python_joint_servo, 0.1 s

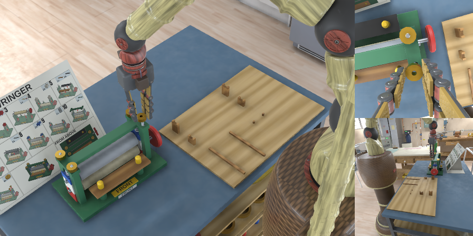R joints -16 19 36 84 0 41 -151, 597 164 1080, 0 0 -100, -23 -97 0, 27. Torso joints 407. Base. Camera -245 782 2110, 52 -47 -71, -70 -71 -4
arm.servo_j([-0.280, 0.333, 0.625, 1.463, -0.003, 0.717, -2.629])
arm.gripper.move(0.027)
torso.move(0.407)
base.move(0.000, 0.000, 0.000)

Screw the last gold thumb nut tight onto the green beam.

arm.servo_j([-0.278, 0.340, 0.629, 1.461, -0.003, 0.708, -2.631])
arm.gripper.move(0.019)
